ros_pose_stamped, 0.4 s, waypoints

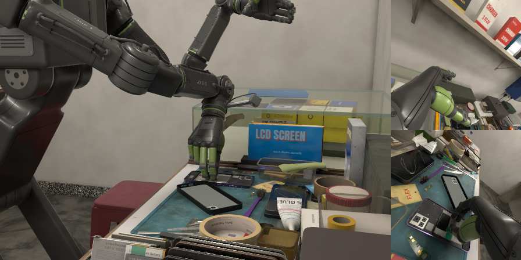R 423 30 24, 3 -2 -100, -4 -100 2, 12, tips 16 37 122, 23 65 124, 6 63 123, -10 41 62, -21 39 56. L 517 242 418, 23 -92 -32, -97 -21 -8, 96, tips 15 12 123, 21 -106 124, 4 -106 125, -13 -107 122, -28 -104 102. Base. Camera 690 -953 349, -29 93 -21, 95 30 -1
right_pose: {position: {x: 0.4234, y: 0.0295, z: 0.0235}, orientation: {x: 1.000, y: -0.020, z: 0.013, w: 0.011}}
right_gripper: {position: 0.0117}
right_thumb: {thumb_x: 0.0159, thumb_y: 0.0373, thumb_z: 0.1218}
right_index: {index_x: 0.0229, index_y: 0.0649, index_z: 0.1241}
right_middle: {middle_x: 0.0060, middle_y: 0.0633, middle_z: 0.1235}
right_ring: {ring_x: -0.0096, ring_y: 0.0407, ring_z: 0.0621}
right_little: {little_x: -0.0211, little_y: 0.0393, little_z: 0.0562}
left_pose: {position: {x: 0.5170, y: 0.2422, z: 0.4183}, orientation: {x: 0.618, y: -0.529, z: 0.473, w: 0.340}}
left_gripper: {position: 0.0960}
left_thumb: {thumb_x: 0.0150, thumb_y: 0.0120, thumb_z: 0.1231}
left_index: {index_x: 0.0211, index_y: -0.1056, index_z: 0.1242}
left_middle: {middle_x: 0.0040, middle_y: -0.1062, middle_z: 0.1253}
left_ring: {ring_x: -0.0126, ring_y: -0.1069, ring_z: 0.1215}
left_little: {little_x: -0.0281, little_y: -0.1044, little_z: 0.1022}
base: {forward: 0.0000, left: 0.0000, turn_left: 0.000}

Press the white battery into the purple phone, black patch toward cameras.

right_pose: {position: {x: 0.4208, y: 0.0306, z: 0.0075}, orientation: {x: 1.000, y: -0.019, z: 0.006, w: 0.002}}
right_gripper: {position: 0.0230}
right_thumb: {thumb_x: 0.0148, thumb_y: 0.0280, thumb_z: 0.1240}
right_index: {index_x: 0.0239, index_y: 0.0656, index_z: 0.1246}
right_middle: {middle_x: 0.0062, middle_y: 0.0661, middle_z: 0.1251}
right_ring: {ring_x: -0.0096, ring_y: 0.0408, ring_z: 0.0627}
right_little: {little_x: -0.0215, little_y: 0.0395, little_z: 0.0577}
left_pose: {position: {x: 0.5183, y: 0.2422, z: 0.4179}, orientation: {x: 0.618, y: -0.529, z: 0.472, w: 0.340}}
base: {forward: 0.0001, left: 0.0000, turn_left: 0.000}
